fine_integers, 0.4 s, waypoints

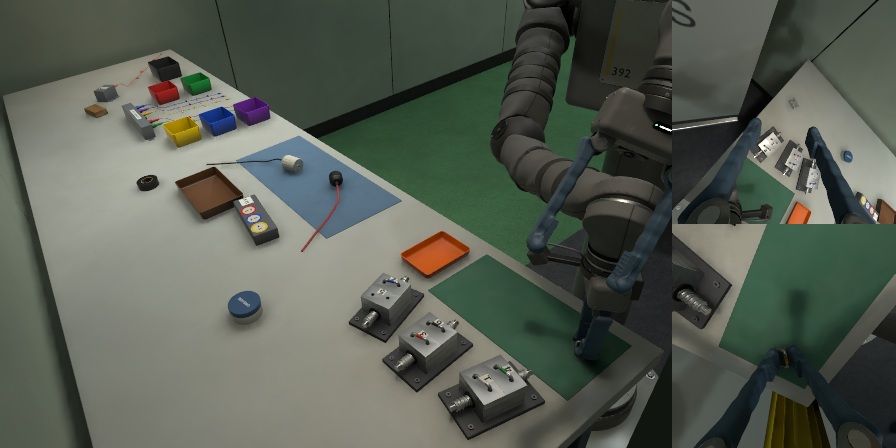R 549 150 16, 4 2 -100, -86 -51 -4, 14. L 719 168 320, 61 -6 -79, 34 -88 33, 70. Camera 1127 309 667, -48 -64 -59, -74 66 -11
54923,14956,1617,-26997,15373,-350,1426,71932,16806,31963,27053,6490,9025,7037

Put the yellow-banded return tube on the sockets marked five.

55723,15403,1700,-27184,15495,-150,906,71928,16825,31960,27085,6483,9007,7037
